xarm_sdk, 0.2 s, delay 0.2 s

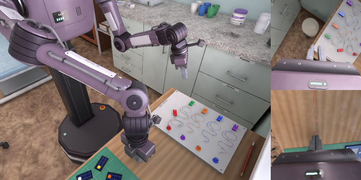R 645 -130 16, 6 0 -100, 100 0 6, 1. L 567 276 116, 30 15 -94, 47 -88 0, 12. Camera 826 -336 611, -50 53 -69, 73 68 -1
right.set_servo_cartesian([645.0, -130.4, 15.6, 176.6, 0.1, 90.1])
right.set_gripper_position(8)
left.set_servo_cartesian([567.0, 275.7, 116.0, 179.8, -19.6, 28.1])
left.set_gripper_position(92)

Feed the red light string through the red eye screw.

right.set_servo_cartesian([646.8, -167.1, 11.8, 178.8, 0.0, 90.1])
right.set_gripper_position(0)
left.set_servo_cartesian([567.0, 276.0, 116.7, 179.8, -19.7, 28.1])
